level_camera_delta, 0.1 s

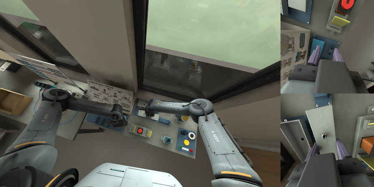R 77 912 131, 0 100 0, -25 0 -97, 58. L -138 823 49, 0 100 0, -16 0 -99, 46. Base. Head 8 69. Camera 966, 0 93 36, 100 0 0

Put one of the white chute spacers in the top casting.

R498453495500507500490 L453504520500494500500 B500500500
